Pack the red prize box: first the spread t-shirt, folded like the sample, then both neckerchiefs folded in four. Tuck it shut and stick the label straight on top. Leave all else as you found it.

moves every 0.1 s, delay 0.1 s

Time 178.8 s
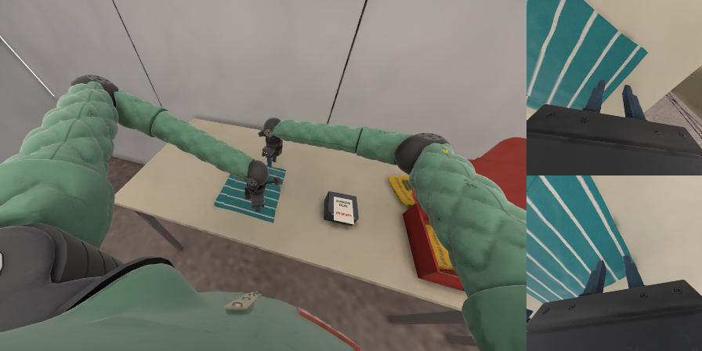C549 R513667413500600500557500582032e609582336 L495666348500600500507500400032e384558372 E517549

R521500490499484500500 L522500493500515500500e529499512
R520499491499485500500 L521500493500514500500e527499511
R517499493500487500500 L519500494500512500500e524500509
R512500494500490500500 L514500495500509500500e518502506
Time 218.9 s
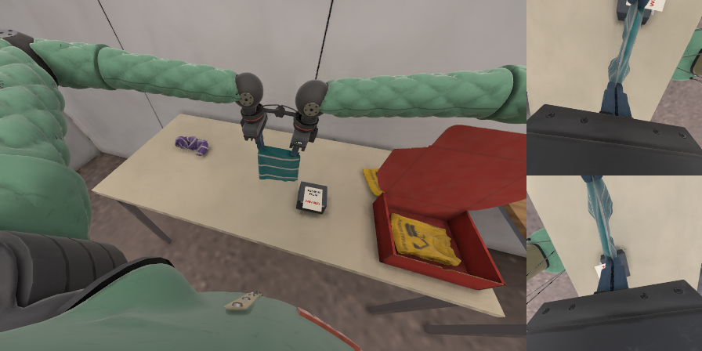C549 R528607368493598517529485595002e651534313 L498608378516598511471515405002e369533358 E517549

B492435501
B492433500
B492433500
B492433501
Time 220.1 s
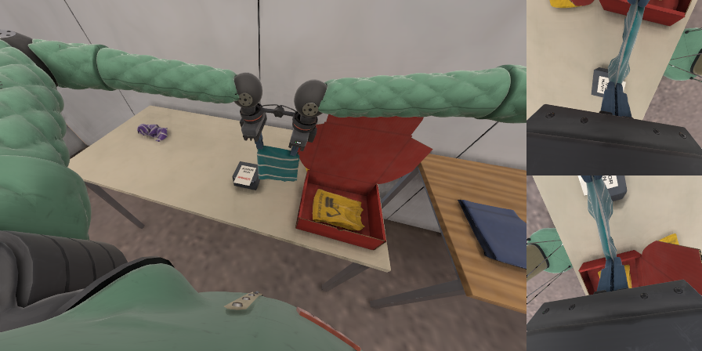C549 R527607369493598518529485595002e647534316 L497608378516598511471515405002e365533360 E517549

B497473500
B497479500
B498487500
hold
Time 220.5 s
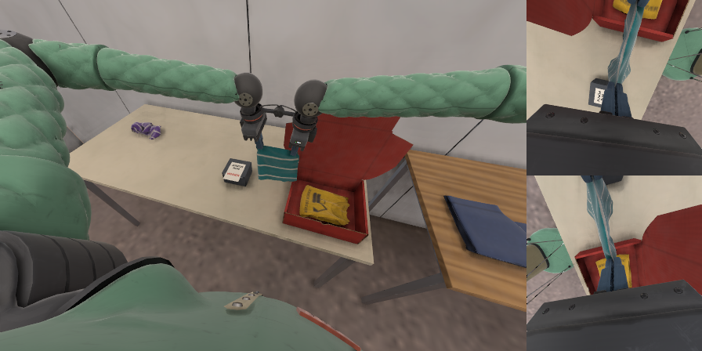C549 R527607369493598517529485595002e647534315 L497608378516598511471515405002e365533360 E517549

hold
hold
hold
hold
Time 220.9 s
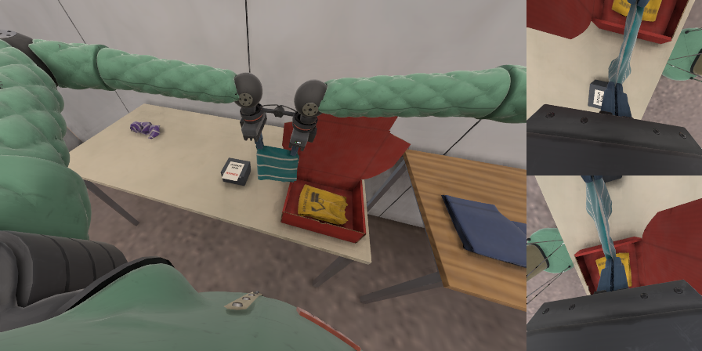C549 R527607369493598517529485595002e647534315 L498608378516598511471515405002e365533360 E517549

hold
hold
hold
hold
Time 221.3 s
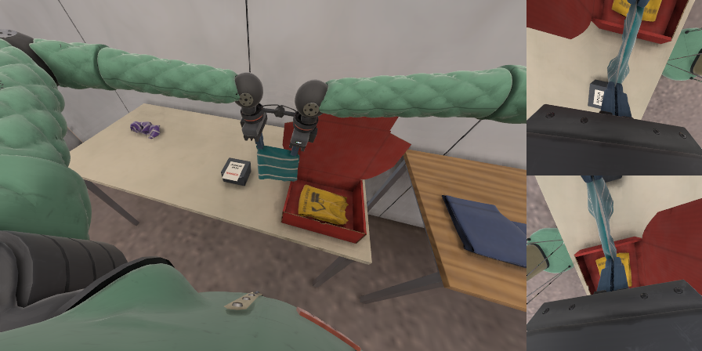C549 R527607369493598517529485595002e647534315 L498608378516598511471515405002e365533360 E517549

hold
hold
hold
hold
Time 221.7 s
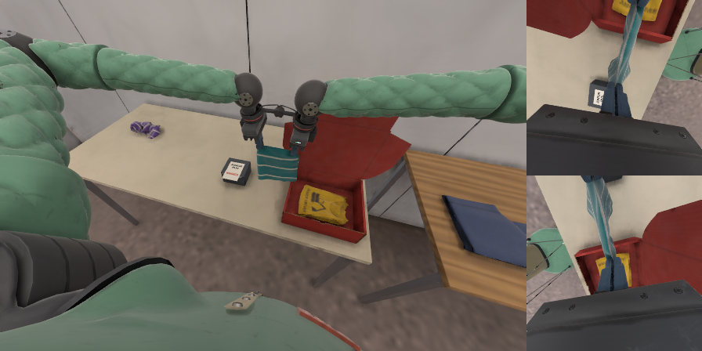C549 R527607369493598517529485595002e647534315 L498608378516598511471515405002e365533360 E517549

R506499497501500500500 L506498497501500500500
R511499497502500500500 L511499497502500500500
R517499496503500499500 L517499496503500499500
R521499496503500499500 L521499496503500499500
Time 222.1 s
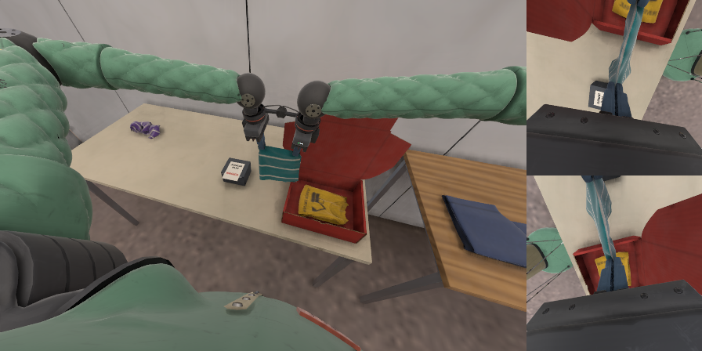C549 R530607368493598519529484594002e650534313 L500608377516598512471516406002e368532361 E517549

R526499495504500499500 L526499494504500499500
R530499494505500499500 L530499494505500498500e531498517
R531499494505501498500 L531499494505500498500e533497517
R531499494505501498500 L531499494505501499500e533498517
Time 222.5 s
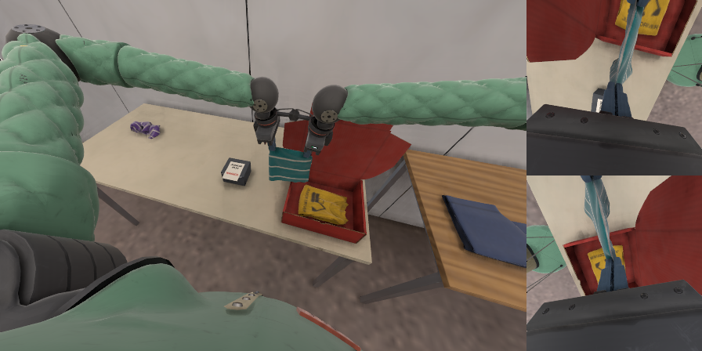C549 R540608367495597524528478593002e658534305 L511608376518597517472522407002e377531367 E517549

R530499494505500498500 L530499494505501499500e532500516
R530499494505500499500 L531499494505500498500e533500515
R530499495505500499500 L530499494505500498500
R531501495505500498500e519504474 L531500495505500498500
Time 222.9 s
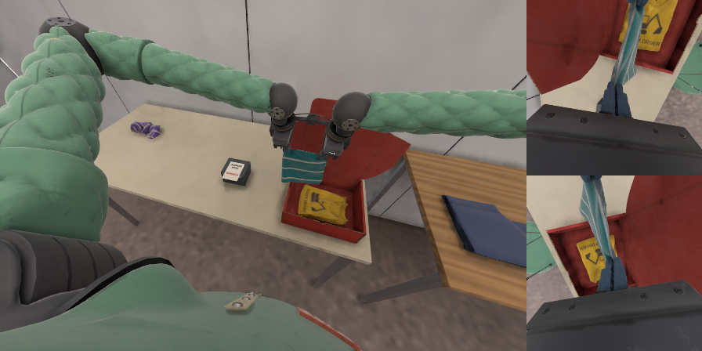C549 R553608365497595532528470591002e666535294 L524608374520595524472529409002e390529374 E517549

R530503498505500498500e517504476 L530502499506500498500
R528505502506500498500e514508479 L529505502506500498500
R527507505506500498500e514511480 L528508505506500498500
R529509507507501498500e511512481 L528509507507500498500
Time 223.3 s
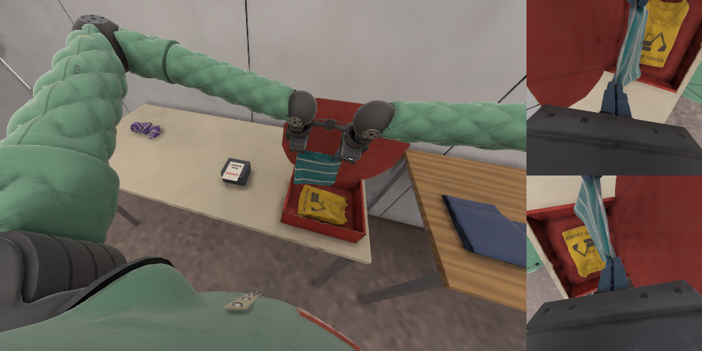C549 R566610365499592539527463589002e674536282 L537610374522592532473537411002e404530379 E517549

R528509508507501497500 L527508508508500497500
R526509507507500497500 L526509507507500497500
R524510507507500498500 L523510507507500498500
R520513507507500498500 L520513507507500498500
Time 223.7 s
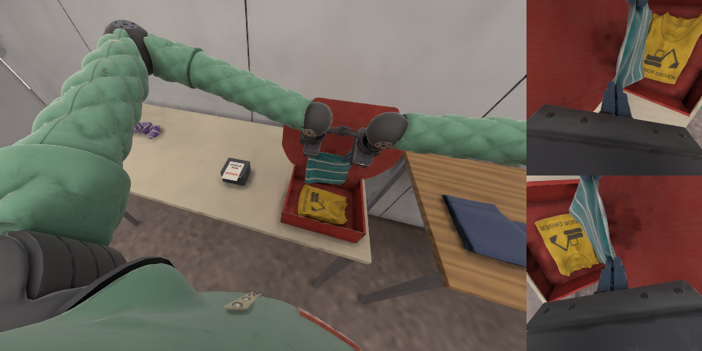C549 R579614368503588548526453584002e679541273 L549614377525588541474547416002e417533382 E517549

R513518508507500498500 L514518508507500497500e517515505
R507523509506500498500 L507523509506500498500
R503523508505500498500 L502523508505500498500
R501519507505500498500 L500520507505500498500
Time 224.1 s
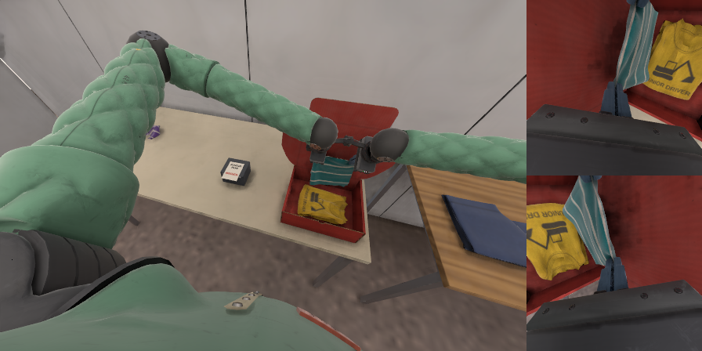C549 R585623372505583556525444579002e681547269 L556623381528582549475556421002e425538385 E517549

R500514505504500499500e498511506 L500515504
R500510502503500499500e497507507 L501509502503500499500
R499504500 L500504500
hold
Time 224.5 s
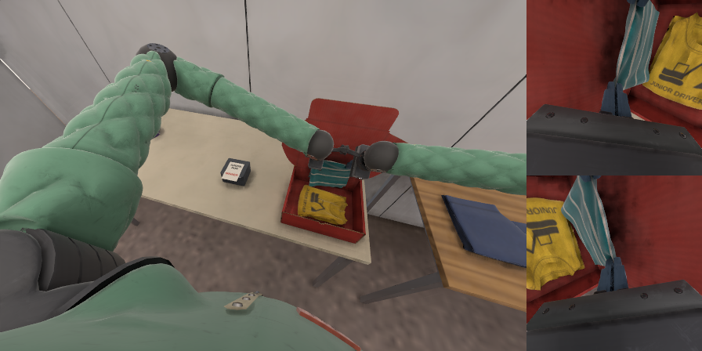C549 R587630374507579561524440576002e681552270 L557630384529579554477560424002e426544385 E517549

hold
hold
hold
hold
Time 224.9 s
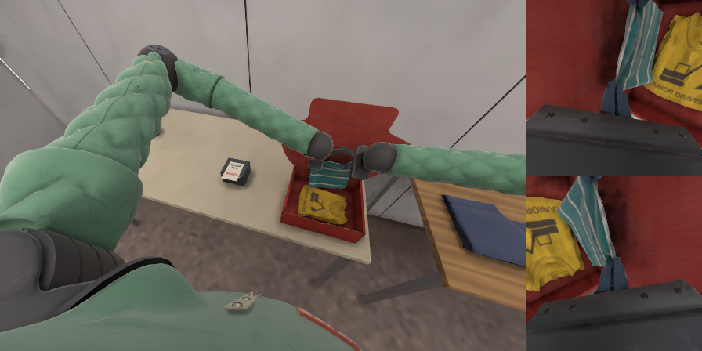C549 R586631375507579561524439576002e681552270 L557631384529579554477561424002e426545385 E517549

L498498500
hold
R498498500
hold
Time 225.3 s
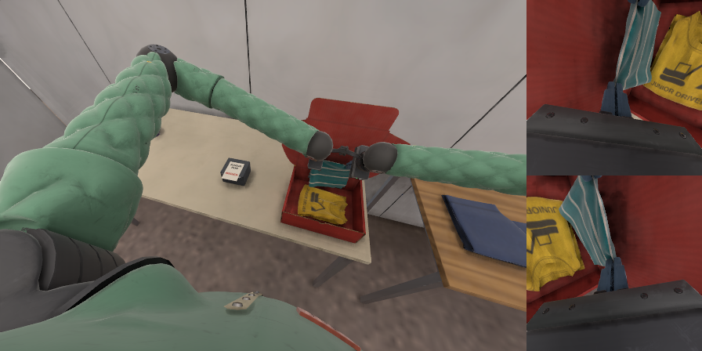C549 R586631375507579561524439576002e681552270 L557631384529579554477561424002e426544385 E517549

hold
hold
hold
hold
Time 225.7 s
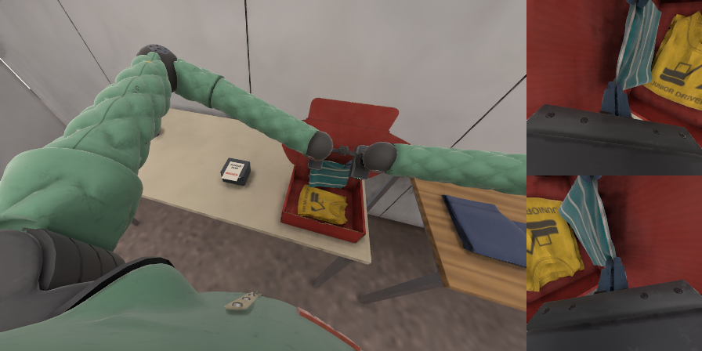C549 R586631375507579561524439576002e681552271 L557631384529579554477561424002e426544385 E517549

hold
R499500500 L499500501
R499502502501500500500 L499502502
R500505505 L499505504501500500500
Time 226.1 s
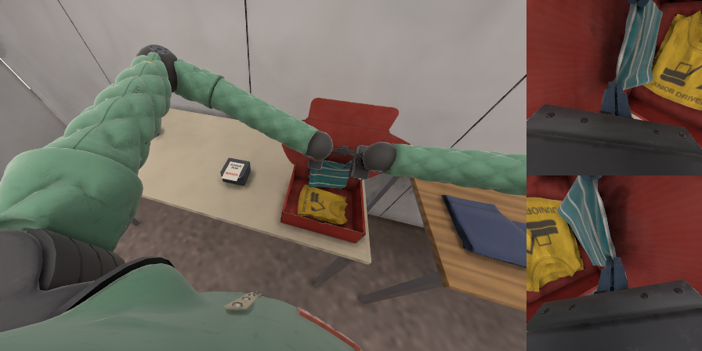C549 R586631375507579561524439576002e681552271 L557631385529579554477561424002e426545385 E517549

R500507505502500499500 L499507506502500499500
R499507502503500499500 L499508503503500499500
R497507498503500499500 L498508498503500499500
R496507492503500499500 L497506491503500499500e504507501
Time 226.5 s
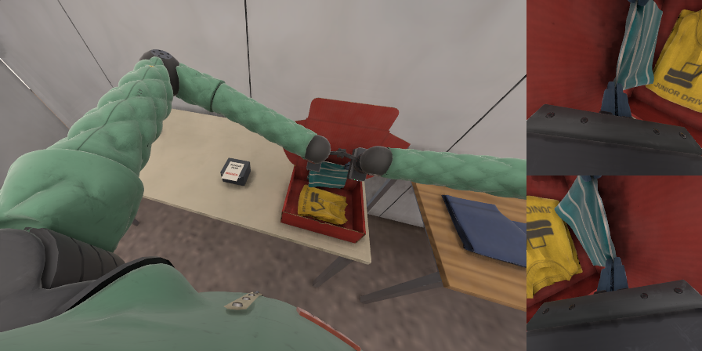C549 R587635377507577564523437574002e680555271 L557635386530577556477563426002e426547385 E517549

R495506487 L495505487503500499500
R495505486502500499500 L495505486
R495506487 L495506486501500500500
R495507486 L494507486
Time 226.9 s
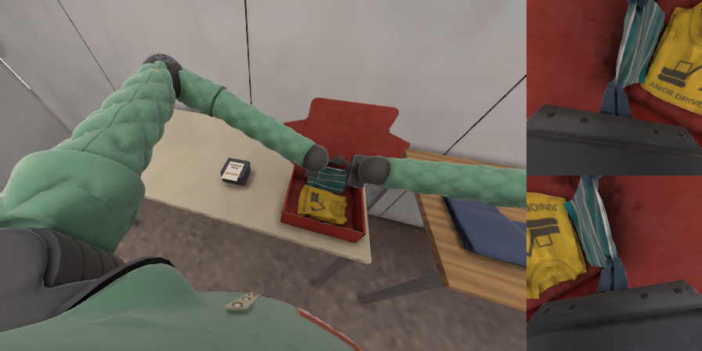C549 R585637373508575566523434572002e681558270 L556637382531575559478565428002e427550385 E517549

R494506486e500505500 L494507486
R494506486e499505501 L495507486
R494507486e501504500 L495506486
R495507485 L495506485
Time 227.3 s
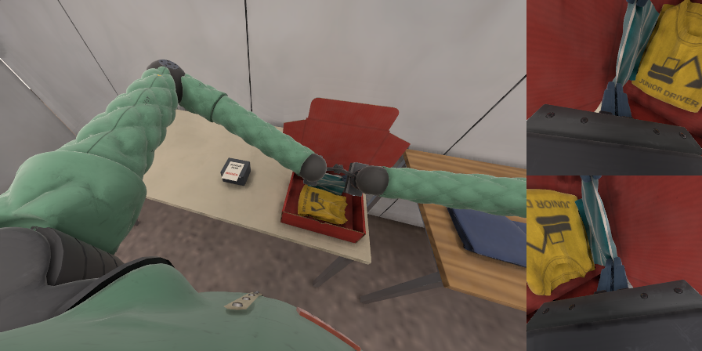C549 R583641366508575566522434572002e681561269 L554641375531575559477566428002e428553386 E517549

R495506486 L495506486
R495506487 L495506487
R495504489 L495505489e503506500
R496503492 L496503492e503504500
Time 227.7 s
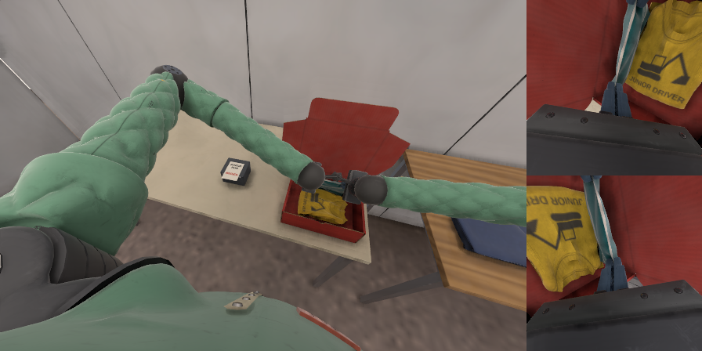C549 R581644361508575566522434572002e681563268 L552644370531575559477566428002e428557386 E517549

R498502494 L497501495e502502500
L498500497
hold
hold
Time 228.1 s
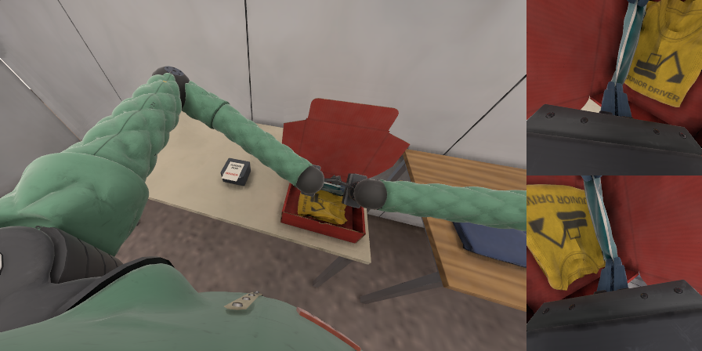C549 R581646359508575566522434572002e682565267 L551646368531575559477566428002e429557386 E517549

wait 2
R497500497 L498501497
R497503494499500500500 L497503494499500500500
R496506491 L497506491
R496508489498500501500 L496508488498500500500
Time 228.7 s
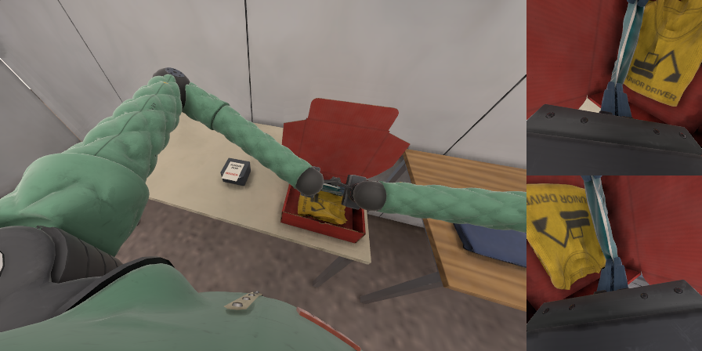C549 R580647357508575565522435572002e682565267 L551647367531575558477565427002e429558386 E517549

R495511486497500501500 L495511486497500501500
R494512484497500501500 L494512485497500501500
R493513484497500501500 L494513484497500501500
R494513485497500501500 L494513484497500501500e503509500
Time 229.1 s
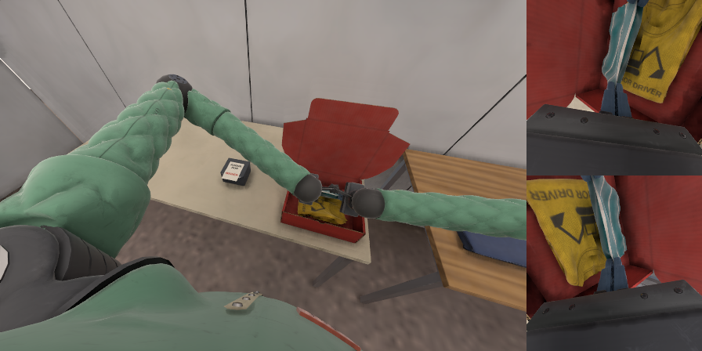C549 R579652352507578563523438575002e682568266 L549652362530578555477562425002e430563386 E517549

R494514484495500501500e498504503 L494514484496500501500e503509500
R494514484494500502500e498503503 L495515485494500501500
R494514485494500502500e498503503 L495515485493500502500
R495515486493500502500 L494515485493500502500
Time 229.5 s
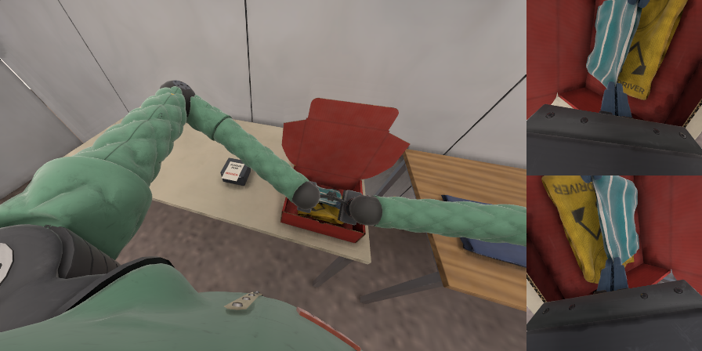C549 R576659345505583556525444579002e681571266 L547659355528583549476556421002e430567385 E517549

R496513487494500502500 L495513487494500502500
R496512489495500501500 L496512489495500502500
R496509491496500501500 L497508491496500501500
R497505493497500501500 L497506493497500501500
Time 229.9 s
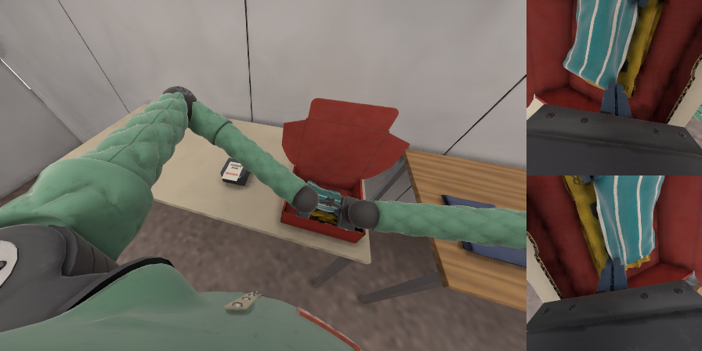C549 R575665340503587549526452584002e681573267 L546665349525587542474548416002e431571385 E517549

R498502496
hold
hold
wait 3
R498498498500500500524 L498499498500500500524
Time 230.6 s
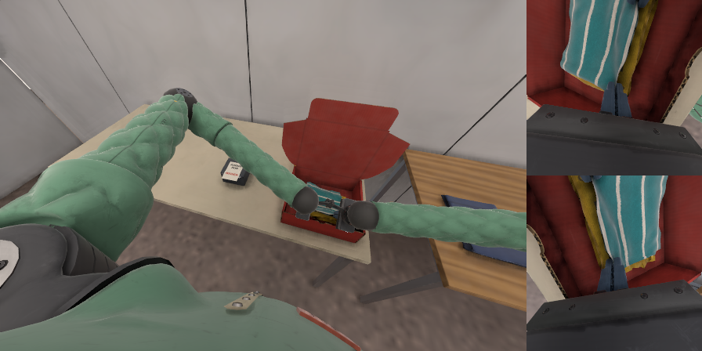C549 R575667339502588548527454584002e681573267 L545666348525588540474546415002e431572385 E517549

R498498497 L498498497
hold
R499498498 L499498498
R498495497 L498496496
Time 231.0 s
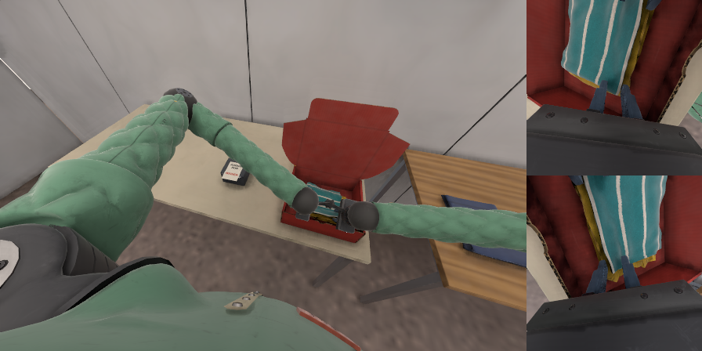C549 R574666339502588548527454584026e681573266 L545666348525588540474546415026e431572385 E517549

R497491494499500500500 L497491493
R496483489 L496483490499500500500e498490502
R495476487498500500500 L495476488498500500500e498485502
R497473491497500501500 L494472492497500501500e494481502
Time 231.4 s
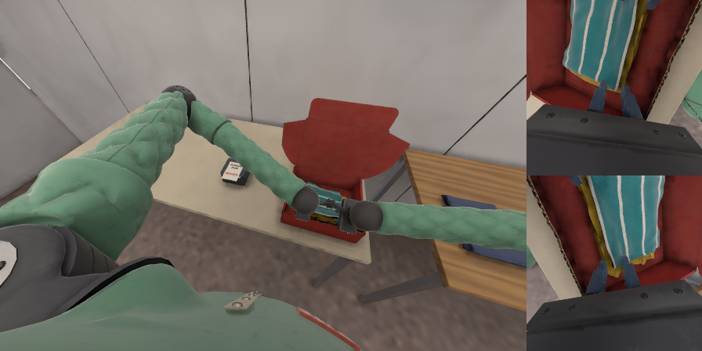C549 R573661335502589546527455585026e682572265 L544661345525589539474545415026e430570385 E517549

R499472498496500501500 L493472498495500501500e488479501
R501472501494500501500e503476501 L493473504494500502500
R502472503493500502500e501475501 L493473506494500502500
R502472504494500502500 L494472506494500502500
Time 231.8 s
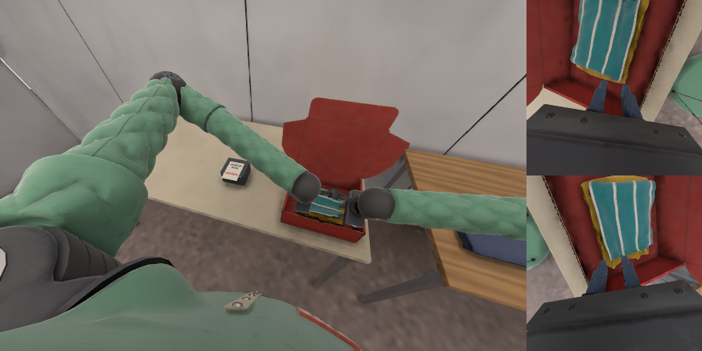C549 R574649335500592540528462588026e683563264 L542649345523592533473538412026e426560386 E517549

R502473503494500502500 L493473506494500502500
R503471503494500502500 L493471507494500502500
R503472503494500501500 L493472506494500502500
R501478503495500501500 L495478504495500501500
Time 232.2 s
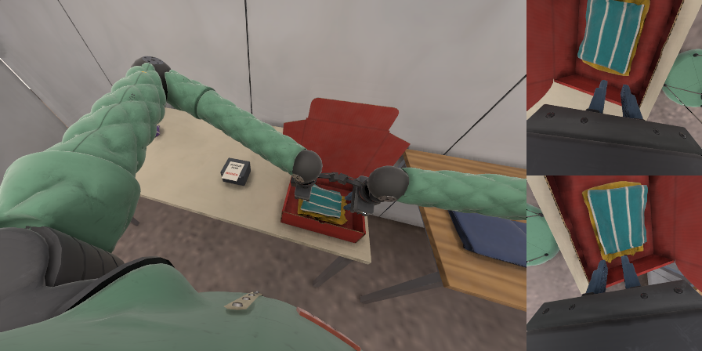C549 R576638336497595531529471591026e684554262 L539637348520595524472529409026e419551385 E517549

R500485502496500501500 L496485503496500501500
R500492500 L497492502
R499496500
L499499498
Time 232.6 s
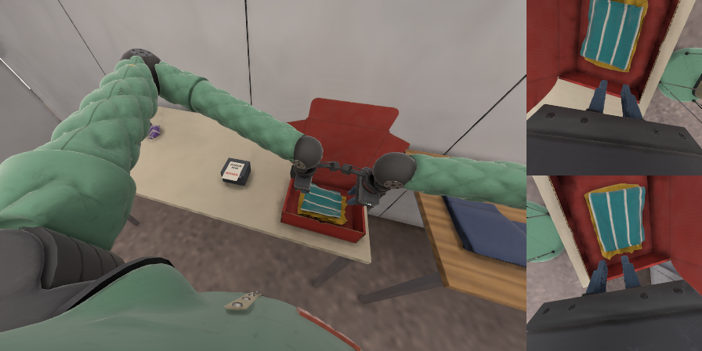C549 R576632337496596527529475592026e685550262 L538632349519596520471524407026e415546384 E517549

hold
hold
hold
hold
B500504500
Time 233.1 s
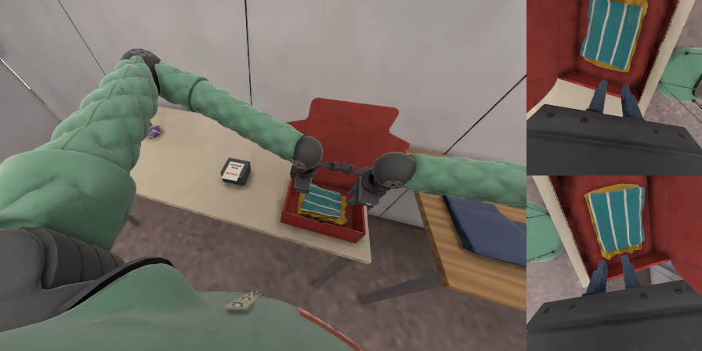C549 R576632337496596527529475592026e685550262 L538632349519596520471524407026e415546384 E517549

R499499499 B501509500
B502513500
B502518500
L498499500 B502523500
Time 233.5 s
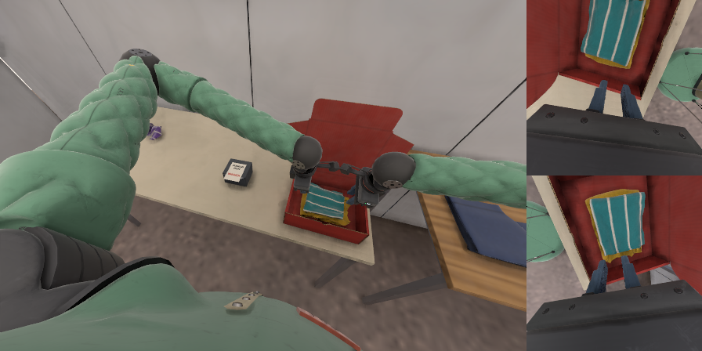C549 R576632337496596527529475592026e683550263 L537632349519596520471525407026e414546384 E517549

B502527500
B503531500
B504535500
B504539500
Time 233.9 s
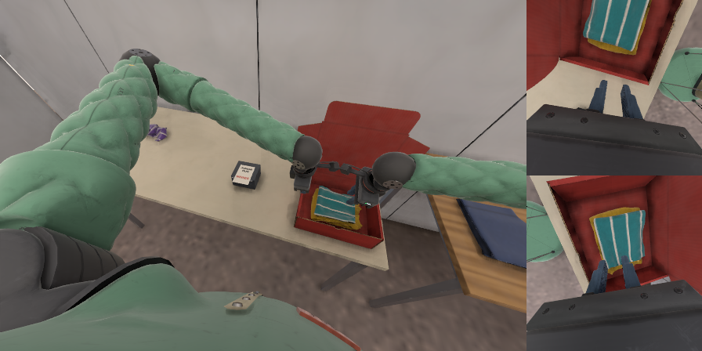C549 R576632337496596527529475592026e686550262 L538632349519596520471525407026e416546383 E517549

B504543500
B505546500
B505551500
B505553500
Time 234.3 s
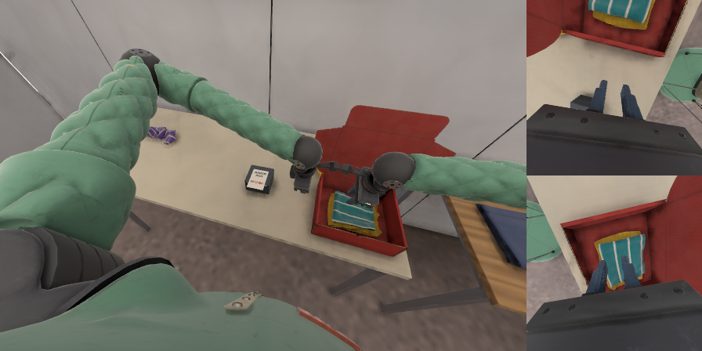C549 R576632337496596527529475592026e686550262 L538632349519596520471524407026e417546383 E517549

B506557500
B506558500
B506561500
B506563500
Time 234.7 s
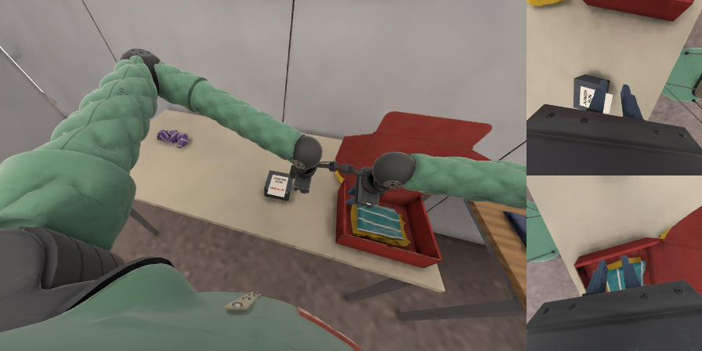C549 R576632337496596527529475592026e684550262 L538632349519596520471525407026e415546384 E517549

B506565500
B507566500
B507567501
B506568501
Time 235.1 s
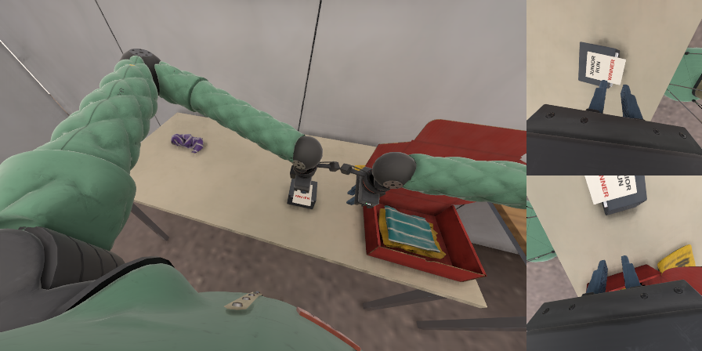C549 R576632337496596527529475592026e688550261 L538632349519596520471525407026e419546382 E517549

B507571500
B507569500
B507569500
B507571500
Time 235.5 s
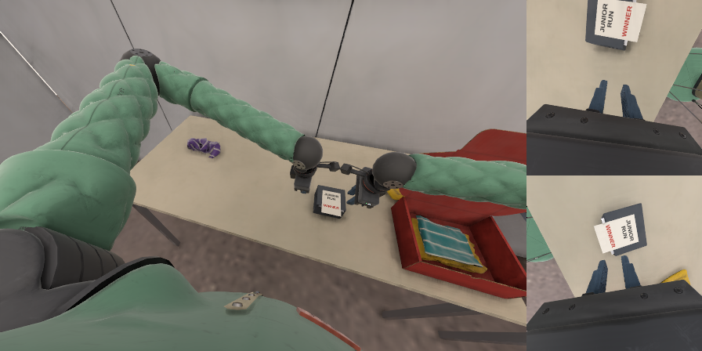C549 R576632337496596527529475592026e688550260 L538632349519596520471524407026e419546382 E517549

B507570500
B507568500
B507566500
B506565500
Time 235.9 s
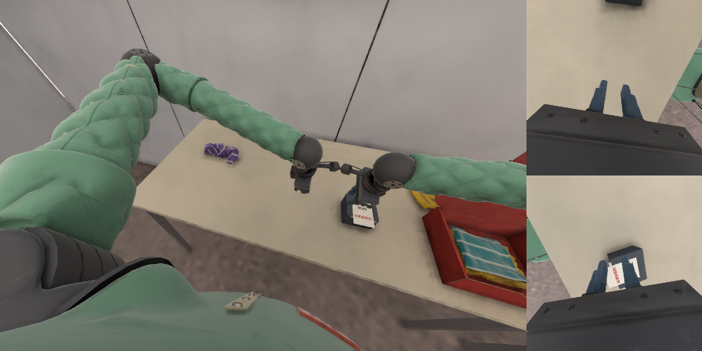C549 R576632337496596527529475592026e688550260 L538632349519596520471524407026e419546382 E517549

B506563500
B506562500
B506560500
B506556500
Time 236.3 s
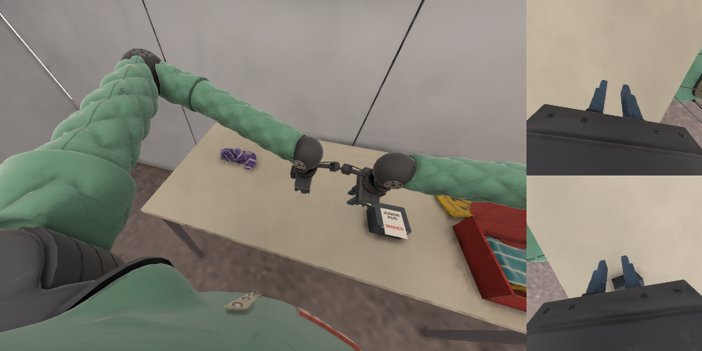C549 R576632337496596527529475592026e688550260 L538632349519596520471525407026e419546383 E517549

B505553500
B505550500
B505546500
B504544500
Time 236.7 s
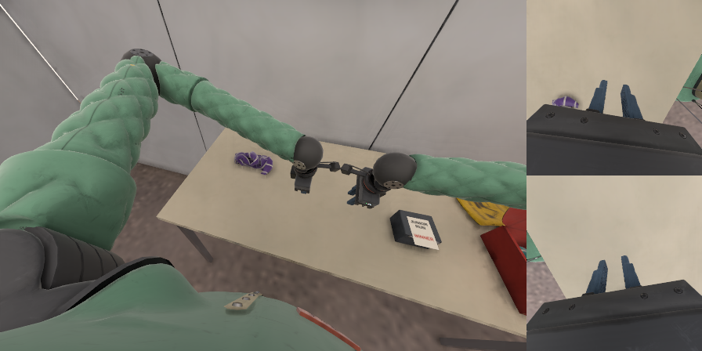C549 R576632337496596527529475592026e688550260 L538632349519596520471525407026e419546383 E517549

B504540500
B504536500
B503531500
B502528500
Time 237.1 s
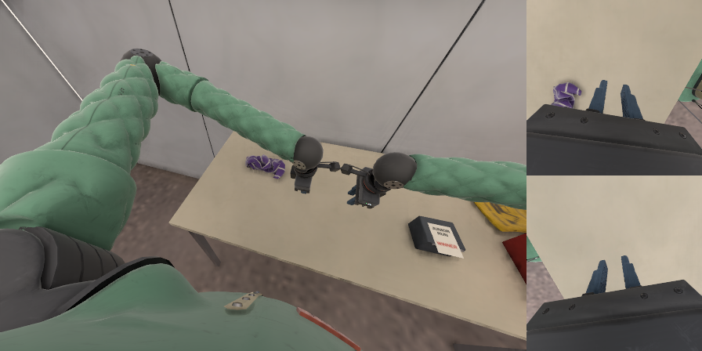C549 R577632337496596527529475592026e687550261 L538632349519596520471524407026e418546383 E517549

B502524500
B502519500
B502514500
B501509500
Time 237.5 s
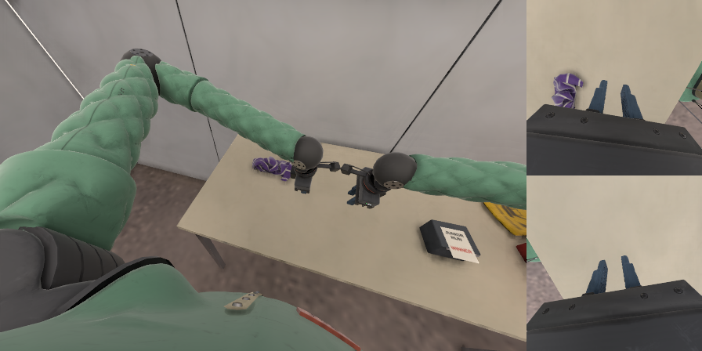C549 R577632337496596527529475592026e686550261 L538632349519596520471525407026e417546383 E517549

B500504500
hold
hold
hold
